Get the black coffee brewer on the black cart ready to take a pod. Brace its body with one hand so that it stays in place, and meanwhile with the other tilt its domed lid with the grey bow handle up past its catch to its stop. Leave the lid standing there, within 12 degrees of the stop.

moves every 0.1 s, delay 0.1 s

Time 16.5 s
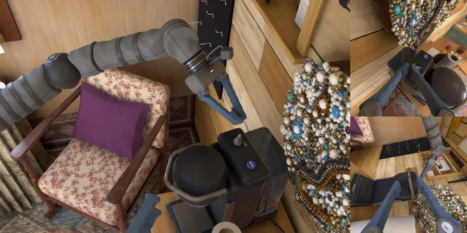C549 R488687352541500591500400500049e451712213 L541672398561563452438500421000e423660433

R518500536e516530547 L504525497
R517500532e513528544 L501521498
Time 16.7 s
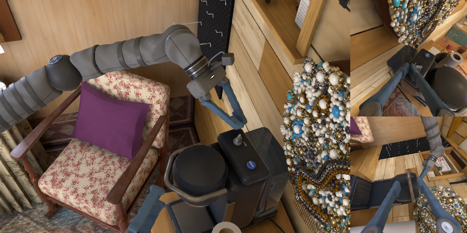C549 R490687357541500591500400500049e454716220 L542676397561563452438500421000e423662434

R514501528e509524538 L499520499
R510500521e506517528 L498518500
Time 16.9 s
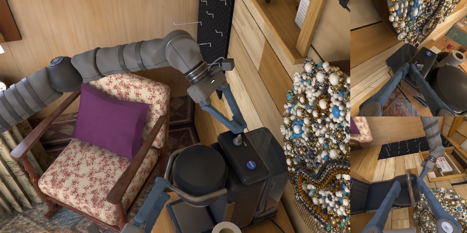C549 R493687362541500591500400500049e456720226 L542678397562562452438500421000e422664435

R506500514 L497520500
R504500508 L497521500
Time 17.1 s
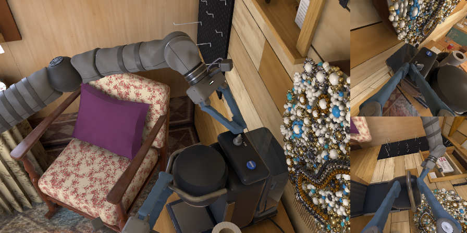C549 R494687365541500591500400500049e457722230 L542678397563561452439501421000e422665436

hold
L497521499
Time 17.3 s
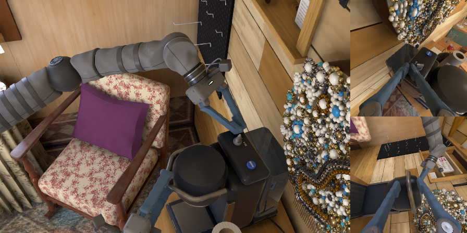C549 R495687366541500591500400500049e457722231 L542678397564560452439502421000e421665437

R501500501500500500460 L497521499501501504500
R501500500500500500460
R500500500500500500460
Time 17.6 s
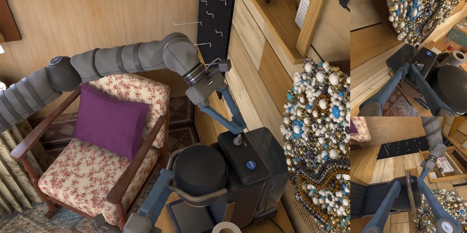C549 R495687366541500591500400500049e457722231 L542678397564560452439502421000e421665437

hold
R500501501500500500460
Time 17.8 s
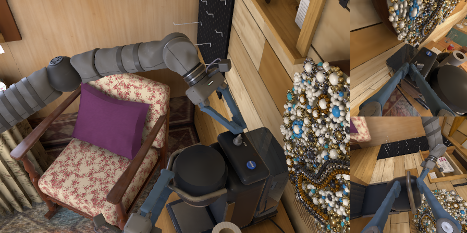C549 R495687366541500591500400500015e457722231 L542678397564560452439502421000e421665437

hold
L497521500
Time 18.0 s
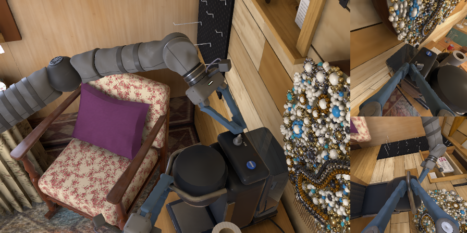C549 R495687366541500591500400500013e457722231 L542678397564561452439502421000e421665437

hold
hold
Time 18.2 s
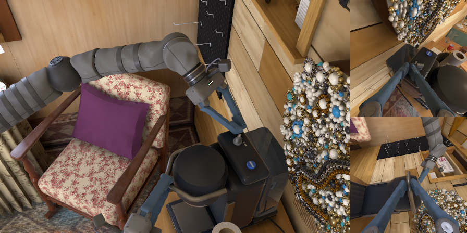C549 R495687366541500591500400500012e457722231 L542678397563561452438502421000e421665437

hold
hold
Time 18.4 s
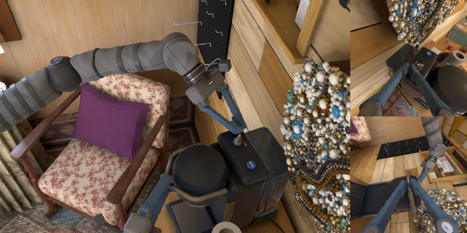C549 R495687366541500591500400500012e457722231 L542678397563560452438502421000e421665437

hold
R501497501499500502500 L498523500
R501492501498500506500 L499524500
R501485501496500510500
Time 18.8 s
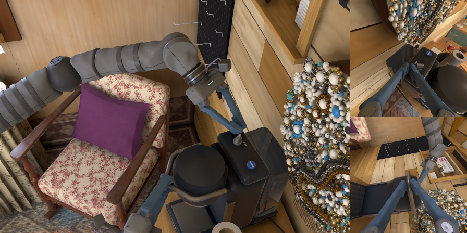C549 R495687366541502591502400501012e458722231 L542678397563560452438502421000e421665436

R501477501495500514500
R503466502494500516500e522453508
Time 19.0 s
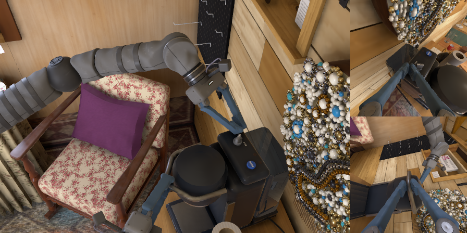C549 R495686366540507591509400504013e460718232 L542678397563561452438502421000e421665436

R505461502493500519500e524445511
R508465504492500520500
